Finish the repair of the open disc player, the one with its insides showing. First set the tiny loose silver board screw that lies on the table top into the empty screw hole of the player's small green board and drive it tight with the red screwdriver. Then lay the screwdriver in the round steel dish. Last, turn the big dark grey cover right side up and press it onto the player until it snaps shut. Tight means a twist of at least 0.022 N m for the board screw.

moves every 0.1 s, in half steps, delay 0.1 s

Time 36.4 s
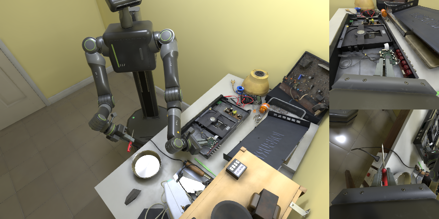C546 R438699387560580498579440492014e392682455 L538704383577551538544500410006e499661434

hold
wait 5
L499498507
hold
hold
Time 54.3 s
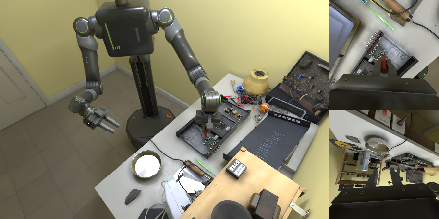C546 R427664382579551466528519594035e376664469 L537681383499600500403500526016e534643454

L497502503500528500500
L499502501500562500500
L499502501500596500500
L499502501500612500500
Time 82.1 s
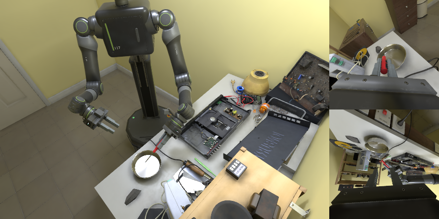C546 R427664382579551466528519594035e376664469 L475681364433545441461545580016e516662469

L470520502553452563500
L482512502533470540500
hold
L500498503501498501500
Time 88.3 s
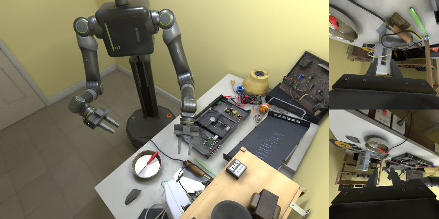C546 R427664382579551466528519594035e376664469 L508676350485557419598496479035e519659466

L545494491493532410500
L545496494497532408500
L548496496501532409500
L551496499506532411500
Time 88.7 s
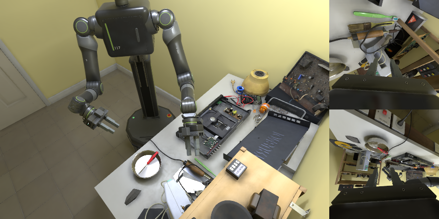C546 R427664382579551466528519594035e376664469 L518675347504556418564435459035e519658465

L554498502511530411500
L555500503517530411500
L558500506521530412500
L562500510524528412500
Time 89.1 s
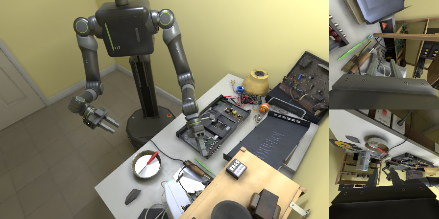C546 R427664382579551466528519594035e376664469 L532675347525555420490419442035e520657464

L567504514531526413500
L570504517537524416500
L574502519541524417500
L571500521540522424500
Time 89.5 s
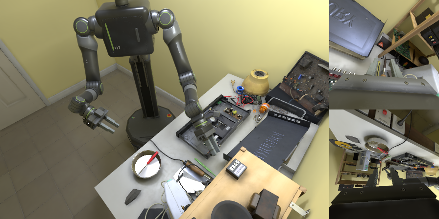C546 R427664382579551466528519594035e376664469 L547676350544552427436462434035e523656463

L544498515526512453500
L514498508
hold
hold
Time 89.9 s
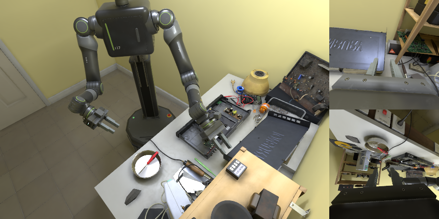C546 R427664382579551466528519594035e376664469 L555677352553549431424493436035e524656463

hold
hold
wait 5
L510510484
L521522467500502500500
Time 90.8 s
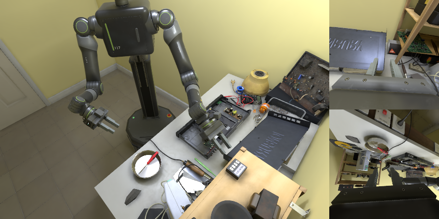C546 R427664382579551466528519594035e376664469 L555677352553549431424492436035e524656463

L525524460
L523522464
L518516473
L512510481
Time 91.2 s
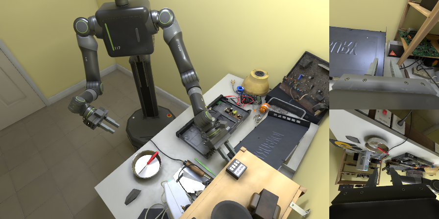C546 R427664382579551466528519594035e376664469 L561683343553550431423492436035e524649455

L512508484
L511508486
L506504494
hold
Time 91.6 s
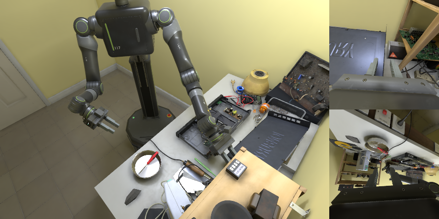C546 R427664382579551466528519594035e376664469 L564686339553550431423492436035e523643448

L499494504
L499494504500500500465
hold
hold
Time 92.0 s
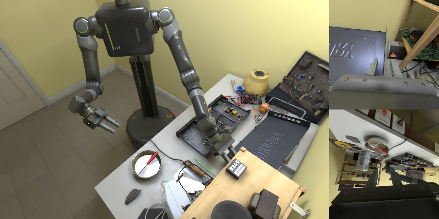C546 R427664382579551466528519594035e376664469 L564686339553550431423492436035e523643449

hold
hold
hold
L497496503
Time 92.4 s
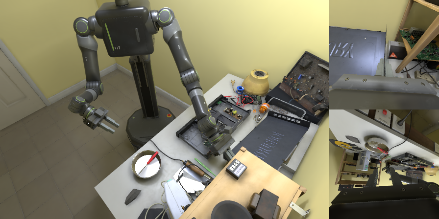C546 R427664382579551466528519594035e376664469 L564686339553550431423492436002e523643448

hold
hold
hold
hold
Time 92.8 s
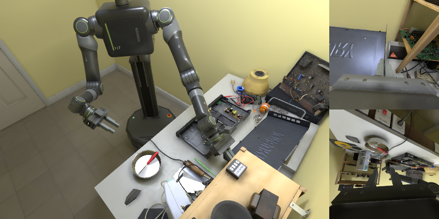C546 R427664382579551466528519594035e376664469 L564686339553550431423492436002e523643448

hold
L496496504
hold
hold
hold
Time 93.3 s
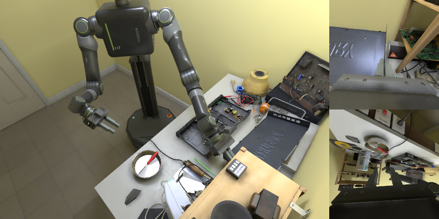C546 R427664382579551466528519594035e376664469 L564686339553550431423493436002e523643449

hold
L493472507496502504500
L489448511492504509500
L489426517487504510500
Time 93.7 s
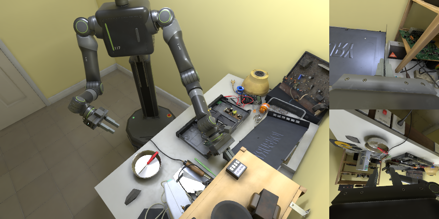C546 R427664382579551466528519594035e376664469 L563683340551550430423489437002e525646452

L488414521486506512500
L491406527485508513500
L495402528483508512500
L499402533483506512500
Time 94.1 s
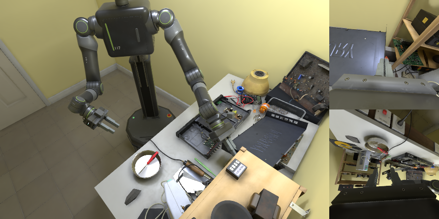C546 R427664382579551466528519594035e376664469 L561668344543549424423476441002e532649459

L503404534485506513500
L508406538485506513500
L509408539483506514500
L512410542483506514500
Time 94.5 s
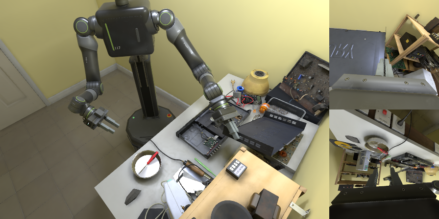C546 R427664382579551466528519594035e376664469 L562646352532544416426457449002e548645469

L515410545483506517500
L518410548485504519500
L521414548485504519500
L522416549483504517500
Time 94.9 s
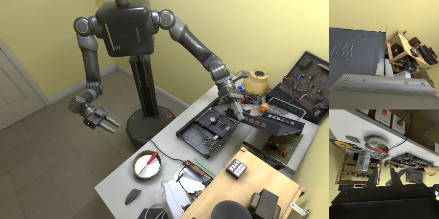C546 R427664382579551466528519594035e376664469 L565628362522537410433439458002e564634480

L525418552486502517500
L526418553486502517500
L525424549486502517500
L513452532492500509500
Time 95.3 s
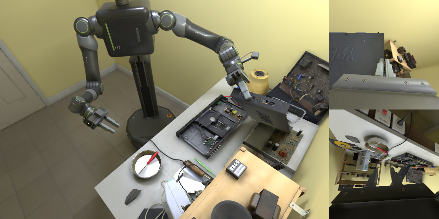C546 R427664382579551466528519594035e376664469 L570613371515530406442426467004e576618492

hold
hold
L499496501500500494500
hold
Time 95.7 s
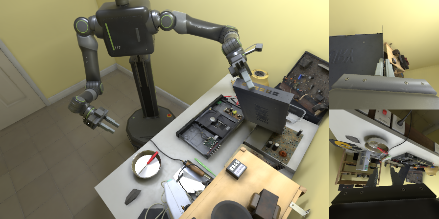C546 R427664382579551466528519594035e376663469 L572608374513528405446422470005e580610497

R499494504 L499492507
R497488506e503490497 L497486506e497498494
R497478503e503478497 L496474504500500494500e496486493
R497468503e503464497 L496462504e497474494
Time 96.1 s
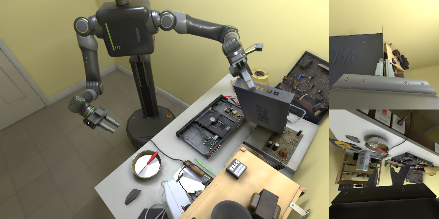C546 R427663382579551466528519594035e376661469 L572606374513527405445422470005e580607497

R497456503e503456494 L497452506e497464494
R497446503e501454493 L497444506501500496500e498458493
R497446503e501454490 L499442504e500458492
R497452503e503456494 L499448504e498464493
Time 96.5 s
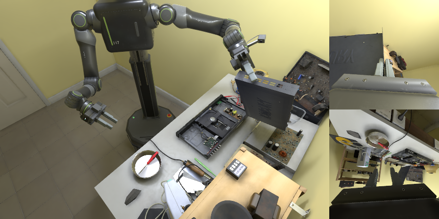C546 R427653382579551466528519594035e376652468 L572596375513528405445422470005e581597497

R497458503e503458494 L499454504e497468494
R497458503e503458494 L497456506e497468494
R497460503e503458497 L497456506e497470494
R497460503e504458496 L497456506e497470494
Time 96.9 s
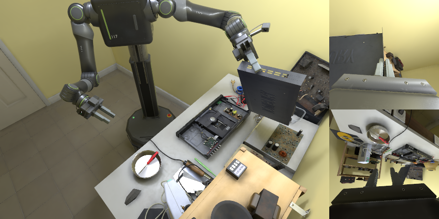C546 R427644382579551466528519594035e376645468 L572588374513528405445422470005e581590497

R497460503e504458496 L497456506e497470494
R499458501e503458494 L496456504e497468494
R497460503e504458496 L496456504e496470493
R497458503e503458497 L497456506e497468494
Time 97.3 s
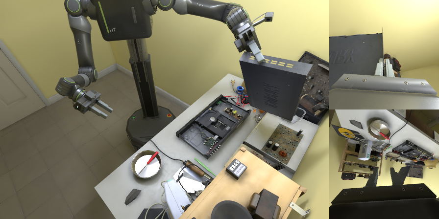C546 R427636382579551466528519594035e376636468 L572579374513528405445422470005e581581497

R497456503e503456494 L497454506e497466494
R497456503e503456494 L497452506e497466494
R497460503e503458497 L497454506e496468493
R497468503e504460499 L497464506e494476494
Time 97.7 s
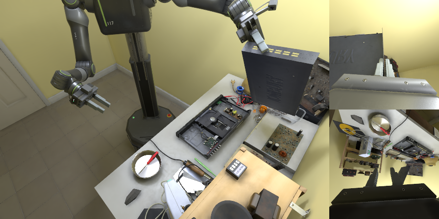C546 R427625382579551466528519594035e376625468 L572569374513528405445422470005e581570497

R497478503e504468499 L497476506e494486494
hold
hold
hold
